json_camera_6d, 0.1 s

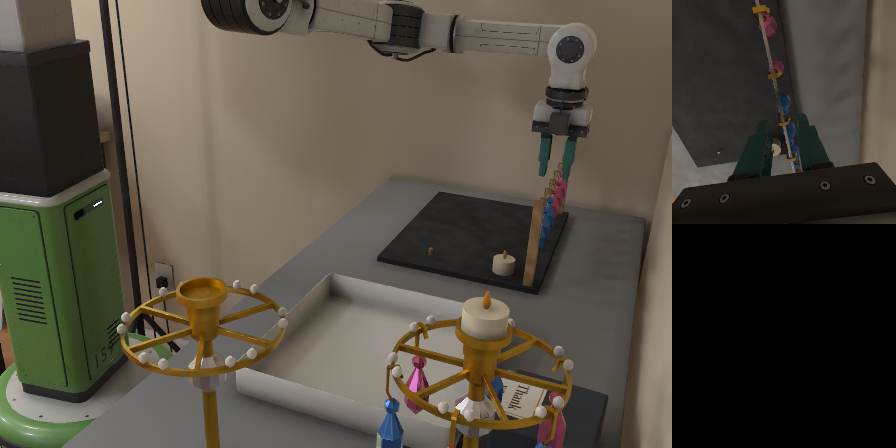R 406 -100 1257, -1 92 39, 91 17 -39, 30. Base. Camera 1367, 1 -92 -39
{"arm": {"position": [0.406, -0.100, 1.257], "rotation": [0.423, -0.346, 0.838, 0.906, 0.172, -0.386], "gripper": 0.030}, "base": [0.000, 0.000, 0.000]}

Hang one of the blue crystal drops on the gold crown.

{"arm": {"position": [0.405, -0.092, 1.261], "rotation": [0.423, -0.346, 0.838, 0.906, 0.173, -0.386], "gripper": 0.030}, "base": [0.000, 0.000, 0.000]}
